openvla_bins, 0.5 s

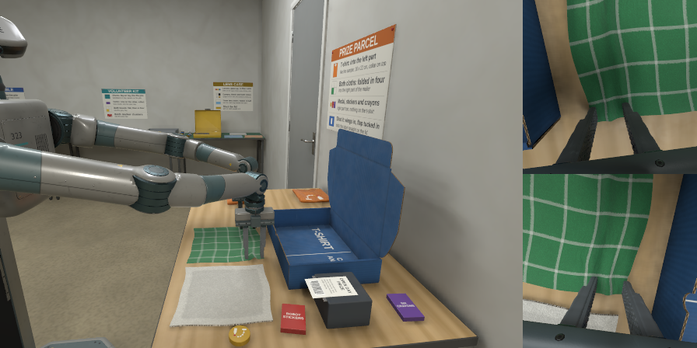R -25 279 1001, -1 97 26, 99 -2 13, 42. L -59 219 1224, -1 97 26, -99 3 -13, 43. Base. Camera 1302, 1 -97 -26

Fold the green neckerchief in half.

128 128 128 128 128 128 76 127 128 127 128 128 128 76 128 128 128
